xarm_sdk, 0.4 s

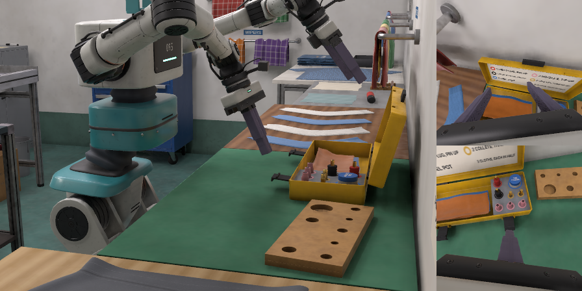R 436 -92 900, 41 1 -91, -26 -96 -13, 0. L 635 101 1067, 57 17 -80, 33 -94 3, 100. Base. Camera 744 -1543 1265, -28 93 -23, 96 28 -1
right.set_servo_cartesian([436.1, -91.7, 899.7, -172.0, -22.8, -18.2])
right.set_gripper_position(0)
left.set_servo_cartesian([635.2, 100.8, 1067.2, 177.7, -36.4, 20.6])
left.set_gripper_position(663)
base.move(0.0, 0.0, 0.0)

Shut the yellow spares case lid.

right.set_servo_cartesian([425.4, -97.8, 872.0, -170.1, -27.7, -4.9])
right.set_gripper_position(23)
left.set_servo_cartesian([682.2, 57.3, 1079.4, 180.1, -43.2, 5.7])
